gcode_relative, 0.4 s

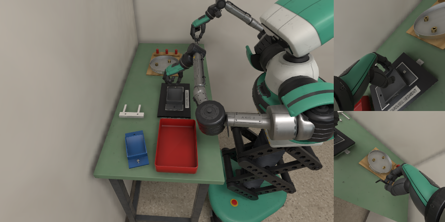R 354 -515 175, 1 0 -100, 100 0 1, 0, tips 15 39 124, 24 53 125, 6 53 125, -10 43 56, -22 41 51. L 480 -183 93, 0 0 -100, -98 22 0, 21, tips 15 -29 124, 23 -65 125, 6 -65 125, -10 -40 66, -21 -39 60. Base. Camera 448 622 695, 6 -70 -71, -100 -7 -2

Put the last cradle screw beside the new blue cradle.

T2 G91 G1 X-9.2 Y-28.1 Z-23.0 A0.0 B0.1 C-1.9 S20.7
